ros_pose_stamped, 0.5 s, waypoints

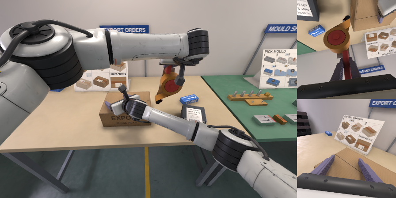R 650 218 970, 69 60 -40, 66 -76 0, 96. L 689 -53 1161, 84 14 -52, -13 99 6, 22. Base. Head 4 38. Camera 155 5 1371, 79 5 -61, 7 -100 0
right_pose: {position: {x: 0.6500, y: 0.2182, z: 0.9699}, orientation: {x: -0.784, y: -0.293, z: -0.513, w: 0.192}}
right_gripper: {position: 0.0960}
left_pose: {position: {x: 0.6894, y: -0.0526, z: 1.1606}, orientation: {x: -0.041, y: 0.872, z: 0.057, w: 0.485}}
left_gripper: {position: 0.0218}
base: {forward: 0.0000, left: 0.0000, turn_left: 0.000}
head: {pan: 0.068, tilt: 0.662}

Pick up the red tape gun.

right_pose: {position: {x: 0.6512, y: 0.2166, z: 0.9602}, orientation: {x: -0.792, y: -0.293, z: -0.503, w: 0.186}}
left_pose: {position: {x: 0.6911, y: -0.0547, z: 1.1580}, orientation: {x: -0.031, y: 0.871, z: 0.059, w: 0.486}}
left_gripper: {position: 0.0005}
base: {forward: 0.0002, left: 0.0000, turn_left: 0.000}
head: {pan: 0.068, tilt: 0.659}
